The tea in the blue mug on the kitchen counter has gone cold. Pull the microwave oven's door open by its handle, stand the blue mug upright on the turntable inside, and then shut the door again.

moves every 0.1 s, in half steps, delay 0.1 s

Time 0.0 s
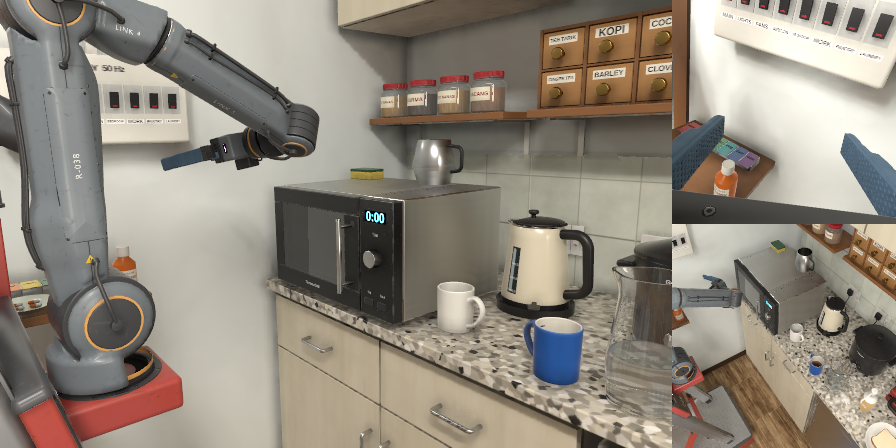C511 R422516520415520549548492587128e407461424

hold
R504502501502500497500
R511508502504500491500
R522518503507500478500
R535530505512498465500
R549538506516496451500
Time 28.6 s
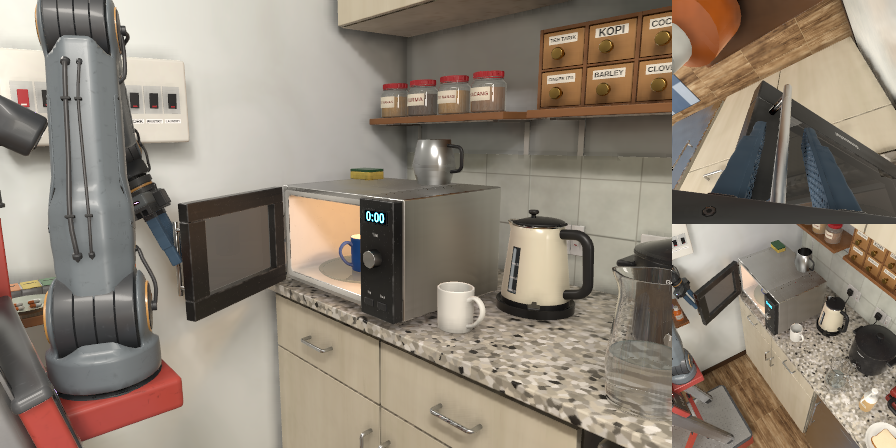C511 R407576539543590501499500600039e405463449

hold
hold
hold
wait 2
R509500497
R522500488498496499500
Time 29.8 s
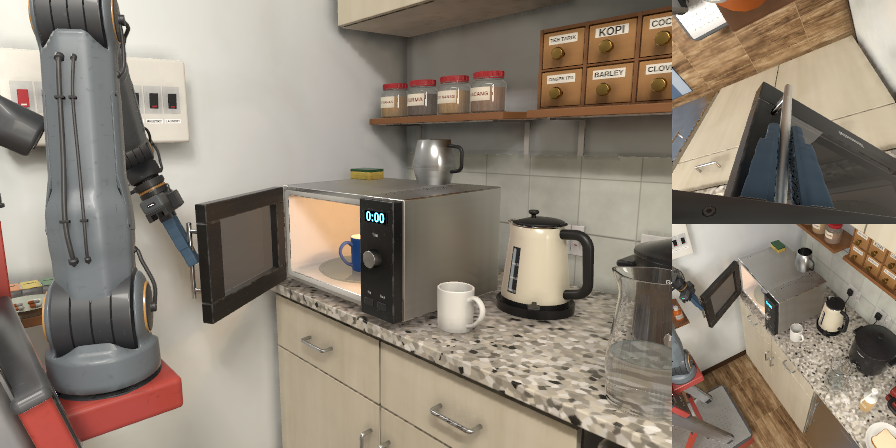C511 R421576531542591506487500599012e411461434

R593500473498484499500
R593500480498482499500
R592502485501482498500
R593502490501484498500
R593502495499484497500
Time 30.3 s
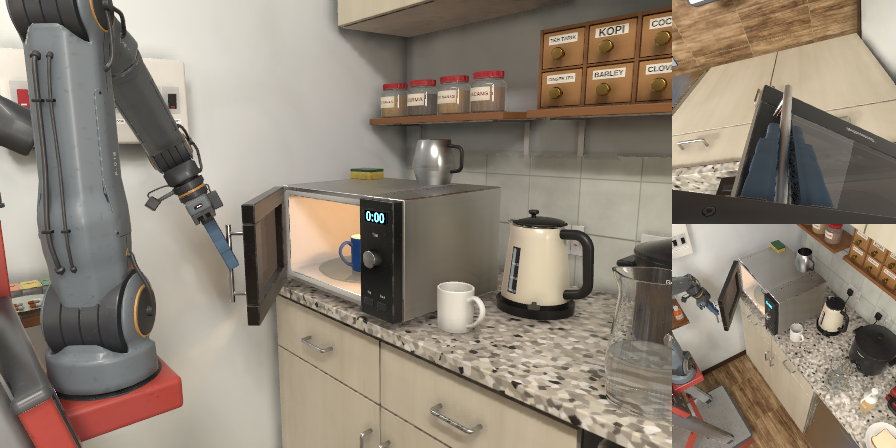C511 R446576525540591513470500595012e411461422

R594502500501482498500
R595502506501482498500
R594502510500482500500
R593502516500484500500
R591502522500484500500
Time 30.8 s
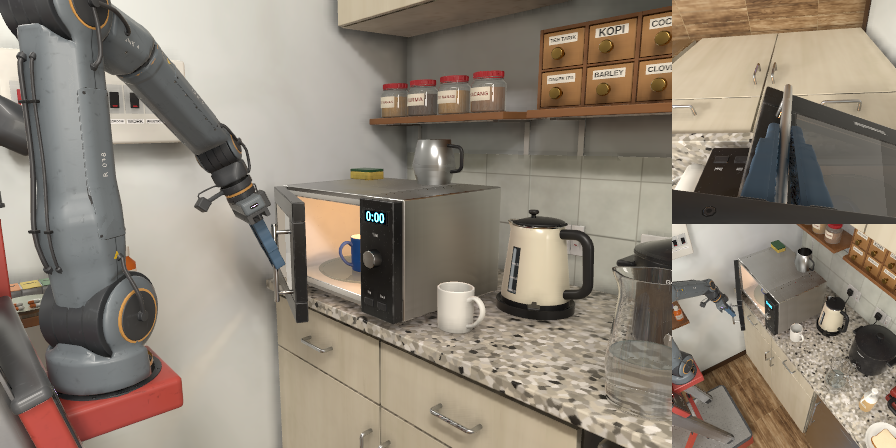C511 R472575526537591520454500589012e411461426

R590502527501482498500
R589502533501484498500
R585502535501486498500
R567502533501488498500
R550502526500490500500
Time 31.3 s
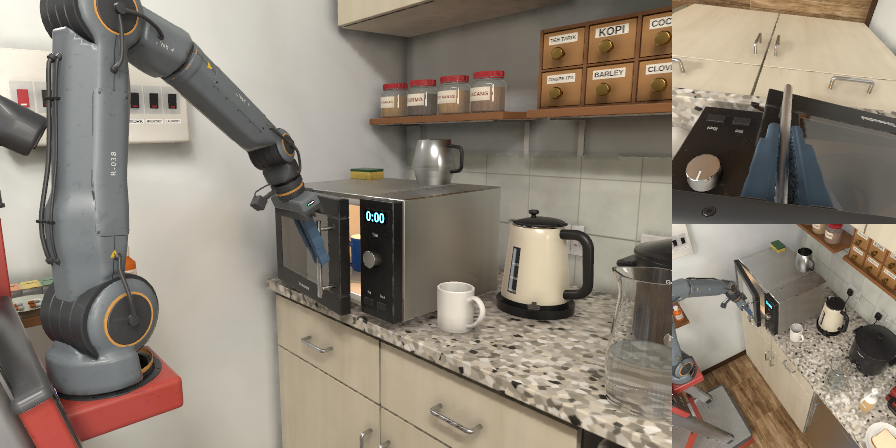C511 R495576534534590526440500580012e419461438

R534502518500494500500
R523502513500498500500
R513502509500498500500
R512502508
hold
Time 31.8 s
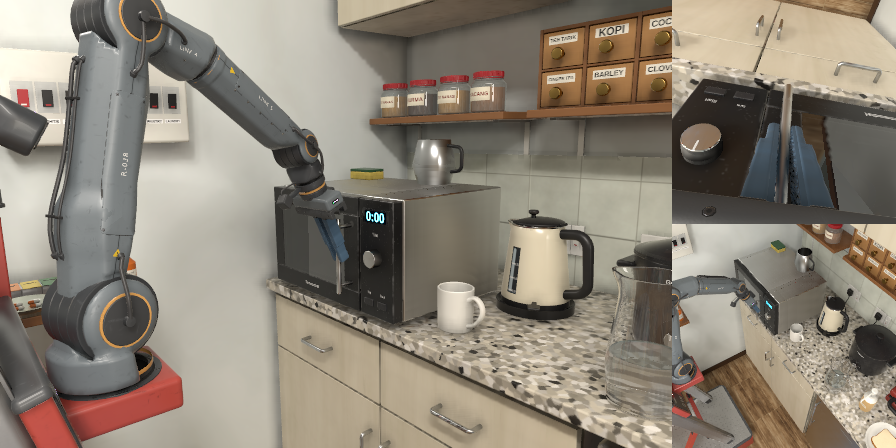C511 R502576538532591527435500576012e423462443

hold
R500500500500500500500
hold
hold
R502500501
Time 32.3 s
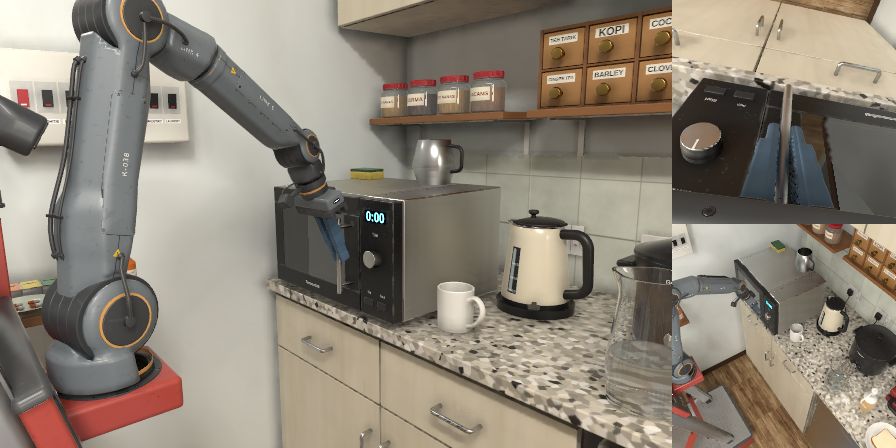C511 R502576538532591527435500576012e423462443

R500500500500500500500
hold
hold
hold
R500500500500500500528
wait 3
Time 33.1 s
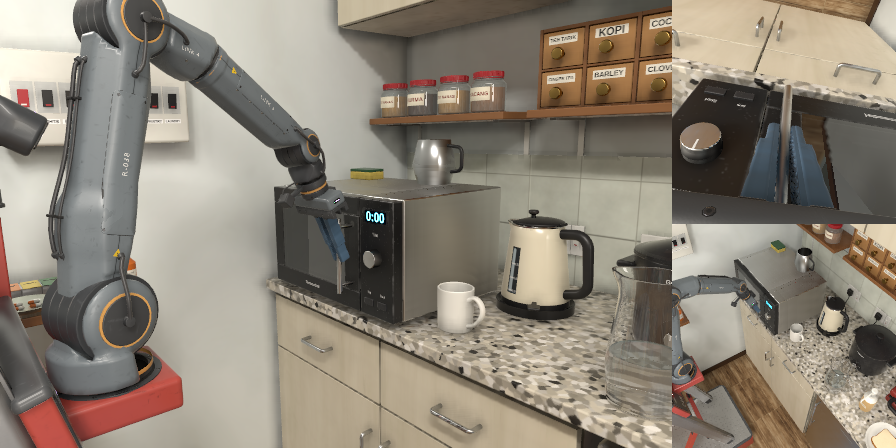C511 R502576538532591527435500576012e423462443

hold
hold
hold
R498498499501500498500
R496494495501500498540
R487484487501500498540
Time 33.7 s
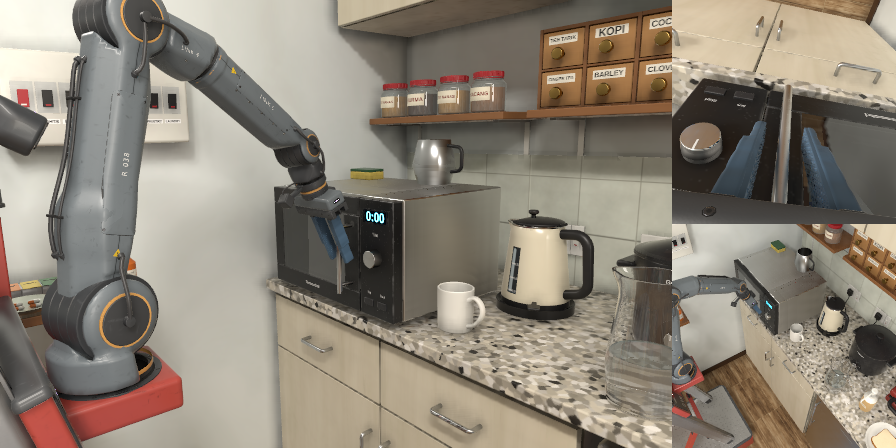C511 R502576538532591527435500576040e423462443

R472474477500500500540
R458464465500500500540
R451456458500500500540
R451456455500500500540
R458462462500500500540
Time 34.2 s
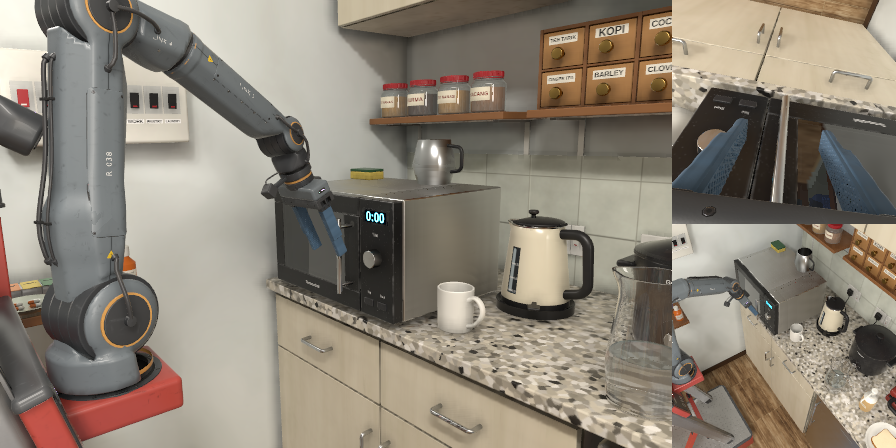C511 R492566529533590528435500576080e412461427

R467474473499500502540
R478484483499500502529
R489492491
hold
hold
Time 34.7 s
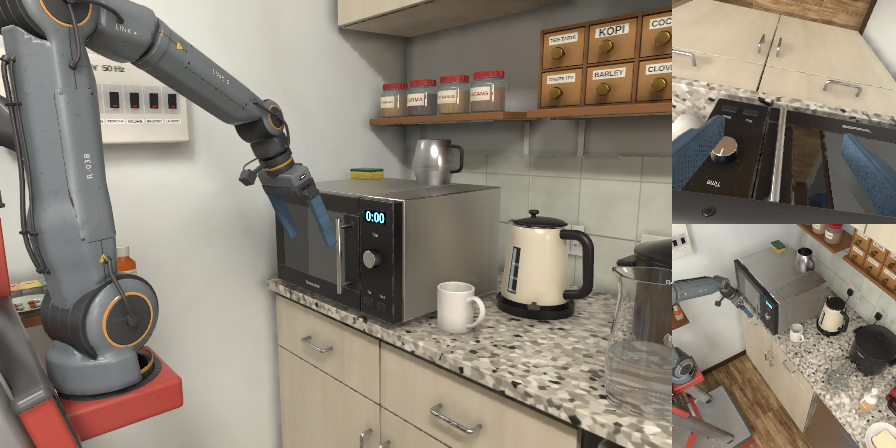C511 R486561523533590528435500576128e407461420

hold
hold
hold
hold
hold
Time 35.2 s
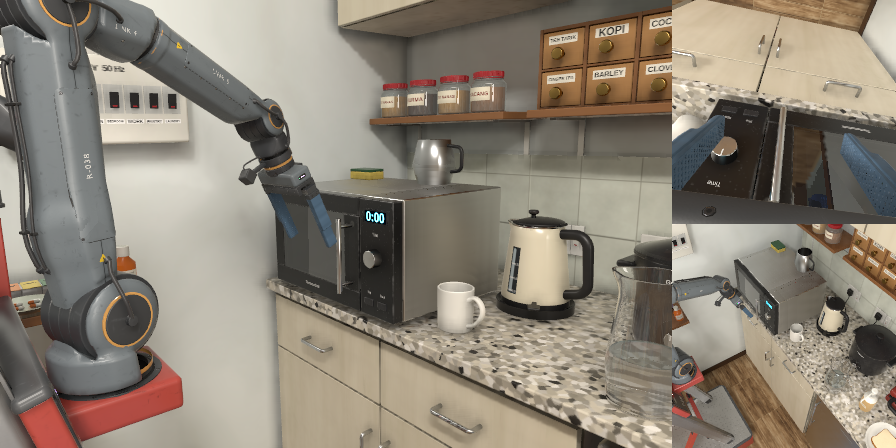C511 R486561523533590528435500576128e407461421

hold
hold
hold
hold
hold
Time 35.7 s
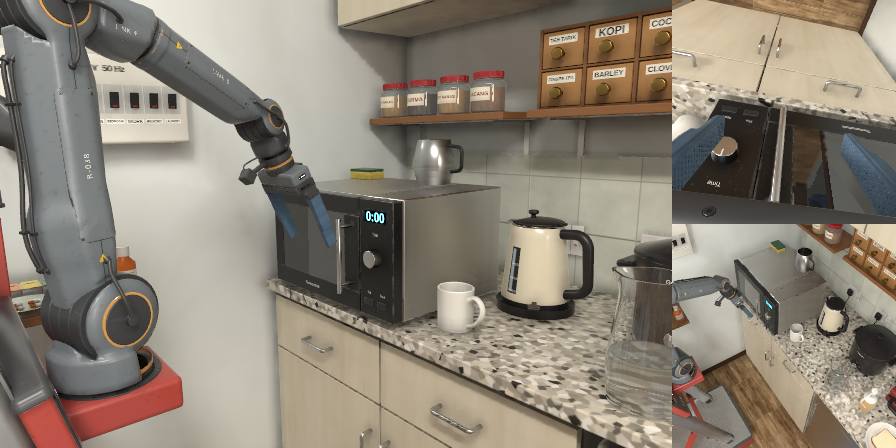C511 R486561523533590528435500576128e407461421

done
